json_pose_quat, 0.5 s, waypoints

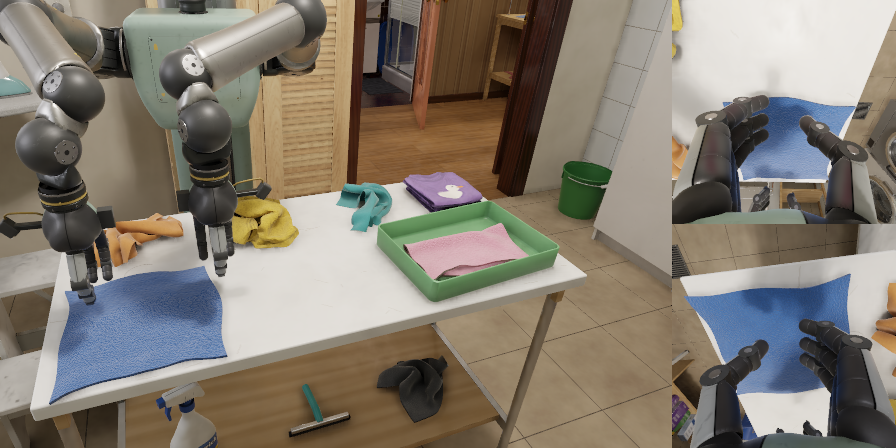R 680 -152 887, -1 0 -100, -99 -15 1, 35, tips 0 -27 145, 23 26 147, 0 26 147, -23 26 146. L 646 47 896, 1 -1 -100, 99 15 1, 35, tips 0 27 145, 23 -26 147, 0 -26 146, -23 -25 147. Base. Camera 1346 113 1374, -84 17 -51, 17 98 3
{"right": {"position": [0.680, -0.152, 0.887], "rotation": [0.003, 0.757, -0.653, -0.002], "gripper": 0.035, "thumb": [0.000, -0.027, 0.145], "index": [0.023, 0.026, 0.147], "middle": [0.000, 0.026, 0.147], "ring": [-0.023, 0.026, 0.146]}, "left": {"position": [0.646, 0.047, 0.896], "rotation": [0.008, 0.652, 0.758, 0.000], "gripper": 0.035, "thumb": [0.000, 0.027, 0.145], "index": [0.023, -0.026, 0.147], "middle": [0.000, -0.026, 0.146], "ring": [-0.023, -0.025, 0.147]}, "base": [0.000, 0.000, 0.000]}

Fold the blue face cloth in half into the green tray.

{"right": {"position": [0.701, -0.168, 0.854], "rotation": [0.004, 0.774, -0.634, 0.001], "thumb": [0.000, -0.028, 0.145], "index": [0.023, 0.025, 0.147], "ring": [-0.023, 0.025, 0.146]}, "left": {"position": [0.665, 0.022, 0.857], "rotation": [0.003, 0.633, 0.774, -0.005]}}
